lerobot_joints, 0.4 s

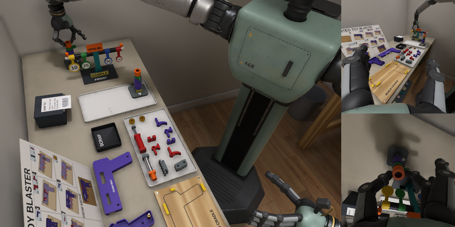R joints -57 114 -28 36 -12 67 -74, 295 -884 133, -4 -1 -100, -99 9 4, 21, tips 0 -20 143, 23 85 142, 0 19 145, -23 81 144. L joints 5 57 0 110 -57 44 126, 463 193 242, 13 -99 -7, -99 -13 -10, 126, tips 0 76 145, 23 -74 147, 0 -74 147, -23 -74 147. Torso joints 739. Base. Camera 873 138 893, -55 -36 -75, -62 78 7
{"right_j1.pos": -57.4, "right_j2.pos": 113.8, "right_j3.pos": -28.0, "right_j4.pos": 35.8, "right_j5.pos": -11.6, "right_j6.pos": 66.6, "right_j7.pos": -74.4, "right_grip.pos": 17, "right_thumb_x.pos": 0.0, "right_thumb_y.pos": -20.0, "right_thumb_z.pos": 143.1, "right_index_x.pos": 23.0, "right_index_y.pos": 84.7, "right_index_z.pos": 142.2, "right_middle_x.pos": 0.0, "right_middle_y.pos": 19.2, "right_middle_z.pos": 145.3, "right_ring_x.pos": -23.0, "right_ring_y.pos": 81.3, "right_ring_z.pos": 143.9, "left_j1.pos": 4.7, "left_j2.pos": 57.0, "left_j3.pos": -0.5, "left_j4.pos": 109.7, "left_j5.pos": -57.1, "left_j6.pos": 43.9, "left_j7.pos": 126.0, "left_grip.pos": 100, "left_thumb_x.pos": 0.0, "left_thumb_y.pos": 75.7, "left_thumb_z.pos": 144.9, "left_index_x.pos": 23.0, "left_index_y.pos": -74.1, "left_index_z.pos": 146.5, "left_middle_x.pos": 0.0, "left_middle_y.pos": -74.1, "left_middle_z.pos": 146.5, "left_ring_x.pos": -23.0, "left_ring_y.pos": -74.1, "left_ring_z.pos": 146.5, "t1.pos": 738.5, "forward.pos": 0.0, "left.pos": 0.0, "turn_left.pos": 0.0}

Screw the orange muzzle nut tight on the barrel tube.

{"right_j1.pos": -64.8, "right_j2.pos": 112.7, "right_j3.pos": -16.9, "right_j4.pos": 30.3, "right_j5.pos": -23.9, "right_j6.pos": 68.2, "right_j7.pos": -43.6, "right_grip.pos": 5, "right_thumb_x.pos": 0.0, "right_thumb_y.pos": 11.5, "right_thumb_z.pos": 126.1, "right_index_x.pos": 23.0, "right_index_y.pos": 81.3, "right_index_z.pos": 144.2, "right_middle_x.pos": 0.0, "right_middle_y.pos": -29.8, "right_middle_z.pos": 111.8, "right_ring_x.pos": -23.0, "right_ring_y.pos": 79.8, "right_ring_z.pos": 144.7, "left_j1.pos": 4.8, "left_j2.pos": 57.0, "left_j3.pos": -0.6, "left_j4.pos": 109.8, "left_j5.pos": -57.1, "left_j6.pos": 43.8, "left_j7.pos": 126.1, "left_grip.pos": 100, "left_thumb_x.pos": 0.0, "left_thumb_y.pos": 75.8, "left_thumb_z.pos": 144.9, "left_index_x.pos": 23.0, "left_index_y.pos": -74.1, "left_index_z.pos": 146.5, "left_middle_x.pos": 0.0, "left_middle_y.pos": -74.1, "left_middle_z.pos": 146.5, "left_ring_x.pos": -23.0, "left_ring_y.pos": -74.1, "left_ring_z.pos": 146.5, "t1.pos": 738.2, "forward.pos": 0.1, "left.pos": -0.1, "turn_left.pos": 0.0}
